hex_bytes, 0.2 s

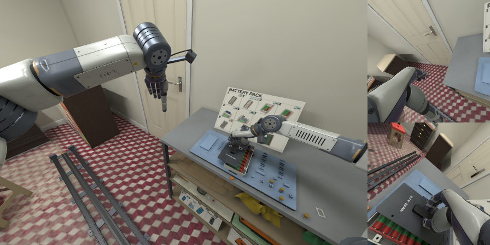R 276 489 457, 0 100 1, -80 -1 60, 17, tips 15 29 124, 23 61 125, 6 61 126, -10 42 56, -22 42 51. L -83 218 446, 0 100 0, 23 0 -97, 96, tips 15 12 123, 21 -106 124, 4 -106 125, -13 -107 122, -28 -104 102. Base. Camera 559, 0 58 81, 100 0 0

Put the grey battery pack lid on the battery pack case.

7F57618277F87F47D6FB6800800800800800800800800800800800800800800800800800800800800800000800800800800800800800800800800800800800800800800800800
